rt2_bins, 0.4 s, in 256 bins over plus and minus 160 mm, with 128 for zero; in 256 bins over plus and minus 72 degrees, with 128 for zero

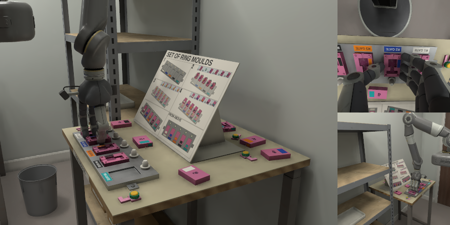R 323 82 37, 0 4 -100, 1 100 4, 40, tips 0 -36 175, 30 27 178, 0 27 178, -30 27 178. Base. Camera 95 -827 376, 45 85 -28, 89 -46 0

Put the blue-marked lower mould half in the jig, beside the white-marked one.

0 128 128 130 128 128 128 180 128 116 131 128 136 130 128 136 130 128 137 130 128 128 128
